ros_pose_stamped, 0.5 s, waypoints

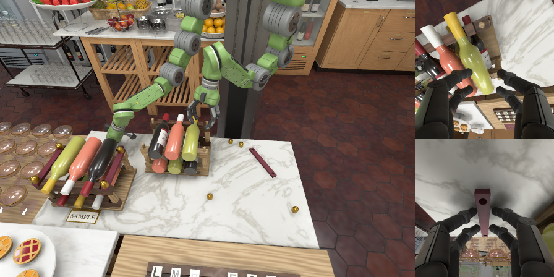R 665 -362 24, 26 -43 -86, 86 51 0, 25, tips 19 -21 146, 18 20 146, -18 16 146, -18 -16 147. L 498 68 249, 26 -8 -96, -7 99 -10, 44, tips 18 30 146, 18 -30 146, -18 -30 147, -18 30 147. Base. Camera 1026 397 809, -60 -34 -73, -50 87 0
right_pose: {position: {x: 0.6649, y: -0.3618, z: 0.0240}, orientation: {x: 0.478, y: 0.839, z: -0.129, w: 0.226}}
right_gripper: {position: 0.0251}
right_thumb: {thumb_x: 0.0186, thumb_y: -0.0210, thumb_z: 0.1463}
right_index: {index_x: 0.0184, index_y: 0.0201, index_z: 0.1461}
right_middle: {middle_x: -0.0184, middle_y: 0.0158, middle_z: 0.1465}
right_ring: {ring_x: -0.0184, ring_y: -0.0163, ring_z: 0.1466}
left_pose: {position: {x: 0.4976, y: 0.0681, z: 0.2494}, orientation: {x: -0.039, y: 0.990, z: -0.046, w: 0.130}}
left_gripper: {position: 0.0436}
left_thumb: {thumb_x: 0.0185, thumb_y: 0.0297, thumb_z: 0.1464}
left_index: {index_x: 0.0184, index_y: -0.0300, index_z: 0.1465}
left_middle: {middle_x: -0.0184, middle_y: -0.0301, middle_z: 0.1466}
left_ring: {ring_x: -0.0184, ring_y: 0.0305, ring_z: 0.1468}
base: {forward: 0.0000, left: 0.0000, turn_left: 0.000}

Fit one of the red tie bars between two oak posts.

right_pose: {position: {x: 0.6641, y: -0.3623, z: 0.0216}, orientation: {x: 0.477, y: 0.838, z: -0.131, w: 0.228}}
right_gripper: {position: 0.0002}
right_thumb: {thumb_x: 0.0185, thumb_y: 0.0173, thumb_z: 0.1250}
right_index: {index_x: 0.0184, index_y: -0.0295, index_z: 0.1135}
right_middle: {middle_x: -0.0184, middle_y: -0.0312, middle_z: 0.1139}
right_ring: {ring_x: -0.0184, ring_y: 0.0302, ring_z: 0.1139}
left_pose: {position: {x: 0.4974, y: 0.0676, z: 0.2496}, orientation: {x: -0.039, y: 0.990, z: -0.047, w: 0.131}}
left_gripper: {position: 0.0428}
left_index: {index_x: 0.0184, index_y: -0.0302, index_z: 0.1470}
left_middle: {middle_x: -0.0184, middle_y: -0.0305, middle_z: 0.1468}
left_ring: {ring_x: -0.0184, ring_y: 0.0307, ring_z: 0.1469}
base: {forward: 0.0000, left: -0.0001, turn_left: 0.000}
